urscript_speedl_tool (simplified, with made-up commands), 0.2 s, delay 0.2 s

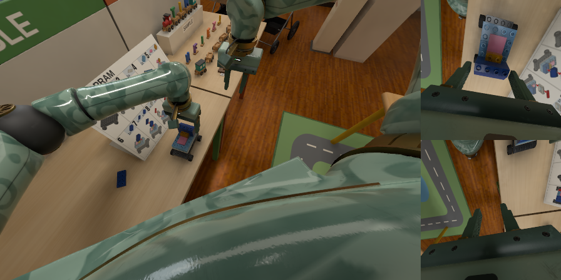R 79 325 378, 0 100 0, -94 0 33, 39. L -91 444 300, -1 100 0, -94 -1 34, 78. Base. Camera 555, 0 88 48, 100 0 0

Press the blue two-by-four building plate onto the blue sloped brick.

right: speedl(in_tool([0.000, 0.000, 0.000, 0.00, 0.00, 0.00]), a=5)
right: rq_move(164)
left: speedl(in_tool([0.018, 0.014, -0.110, 0.01, 0.01, 0.02]), a=5)
left: rq_move(75)
set_base([0.000, 0.000, 0.00])
